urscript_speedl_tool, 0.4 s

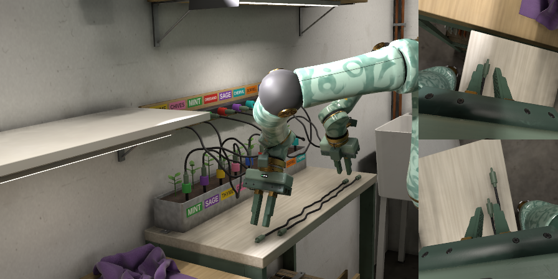R 416 455 1685, 25 89 38, 83 0 -56, 21. L 104 452 1237, -25 90 -37, -83 0 56, 21. Base. Camera 1362, -1 20 98, 100 4 0

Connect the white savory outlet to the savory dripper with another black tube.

speedl(in_tool([-0.026, -0.002, 0.048, -0.01, 0.02, 0.02]), a=5) # right
rq_move(207) # right
speedl(in_tool([-0.016, -0.002, 0.027, -0.02, 0.02, 0.02]), a=5) # left
rq_move(207) # left
set_base([0.000, 0.000, 0.000])
